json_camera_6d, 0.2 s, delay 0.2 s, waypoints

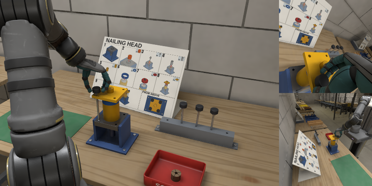R -141 -14 838, -1 88 47, 97 -10 21, 29, tips 13 19 104, 20 61 105, 5 60 105. Base. Camera 605, 0 -88 -47
{"arm": {"position": [-0.141, -0.014, 0.838], "rotation": [-0.228, -0.457, 0.860, 0.974, -0.099, 0.206], "gripper": 0.029, "thumb": [0.013, 0.019, 0.104], "index": [0.020, 0.061, 0.105], "middle": [0.005, 0.060, 0.105]}, "base": [0.000, 0.000, 0.000]}

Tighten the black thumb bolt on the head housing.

{"arm": {"position": [-0.142, -0.014, 0.837], "rotation": [-0.903, -0.207, 0.375, 0.429, -0.416, 0.802], "gripper": 0.030, "thumb": [0.013, 0.018, 0.104], "index": [0.020, 0.060, 0.105], "middle": [0.005, 0.061, 0.105]}, "base": [-0.001, 0.000, 0.000]}
